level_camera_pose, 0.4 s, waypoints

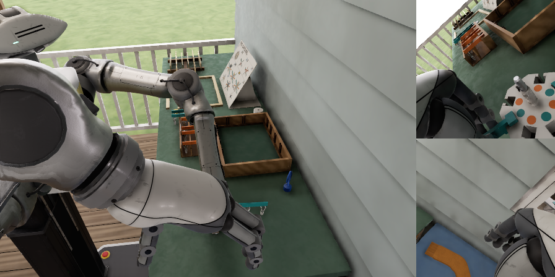R -27 305 196, 0 100 0, 100 0 10, 104, tips 9 -10 133, 25 112 135, 7 113 135, -11 113 131. L -83 754 632, -7 99 8, 11 8 -99, 1, tips 17 -41 134, 26 -58 136, 7 -59 135, -11 -46 60. Base. Camera 852, -2 59 80, 100 4 0
R493576299500600500600500510104t500500500i500500500m500500500r500500500 L479689408493599508511508401001t500500500i500500500m500500500r500500500 B500500500

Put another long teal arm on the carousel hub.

L479690408493599508511508401000t497487495i498507497m499505497r500501501
